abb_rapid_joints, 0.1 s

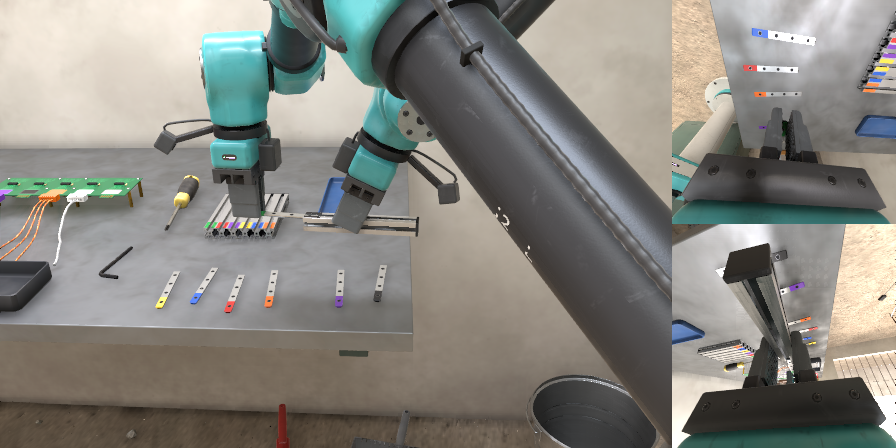R joints -25 43 108 -35 18 12, 645 26 120, 30 28 -91, -68 74 0, 20. L joints -15 53 73 -22 61 -111, 750 121 127, 0 0 -100, 68 -74 0, 9. Camera 38 476 463, 74 -52 -42, -59 -81 -4
T_ROB_R: MoveAbsJ [-25.4,42.7,107.6,-34.5,17.5,11.6], vmax, fine, tool0;
T_ROB_R: g_MoveTo 19.8;
T_ROB_L: MoveAbsJ [-14.9,52.7,73.2,-22.2,61.1,-110.6], vmax, fine, tool0;
T_ROB_L: g_MoveTo 9.0;

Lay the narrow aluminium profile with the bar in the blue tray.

T_ROB_R: MoveAbsJ [-25.5,42.8,107.4,-34.2,17.8,11.3], vmax, fine, tool0;
T_ROB_R: g_MoveTo 0.0;
T_ROB_L: MoveAbsJ [-16.2,51.4,76.8,-22.2,59.5,-108.6], vmax, fine, tool0;
T_ROB_L: g_MoveTo 0.0;
